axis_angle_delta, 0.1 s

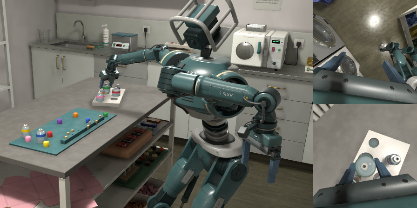R 232 -825 73, 11 -50 -86, -98 -21 0, 56. L 163 571 203, 0 0 -100, 0 -100 0, 110. Base. Camera 817 1320 706, -38 -87 -32, -92 39 4

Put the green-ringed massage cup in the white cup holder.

right position: 0.3 -1.4 -0.3; rotation: -0.84 0.34 0.42 0.1; gripper: 4.4
left position: 0.0 0.0 0.0
base: 0.0 0.0 0.0
